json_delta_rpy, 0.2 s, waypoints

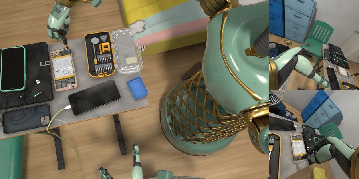R 524 -252 114, 9 0 -100, 79 60 8, 5, tips 13 30 104, 20 47 105, 5 48 105. L 425 165 212, 19 -87 -45, -88 -35 32, 81, tips 13 10 103, 18 -89 104, 3 -89 105. Camera 398 200 853, -7 -29 -95, -97 22 0

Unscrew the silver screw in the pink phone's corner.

{"right": {"position": {"x": 0.4, "y": -1.1, "z": -1.4}, "rotation": {"roll": -0.6, "pitch": -0.2, "yaw": 14.5}, "grip": 0.00, "thumb": {"thumb_x": 0.3, "thumb_y": 9.8, "thumb_z": -3.0}, "index": {"index_x": -1.3, "index_y": -4.2, "index_z": -2.2}, "middle": {"middle_x": -0.3, "middle_y": -4.9, "middle_z": -1.7}}, "left": {"position": {"x": 0.1, "y": -0.1, "z": -0.1}, "rotation": {"roll": -0.1, "pitch": 0.0, "yaw": 0.0}}}
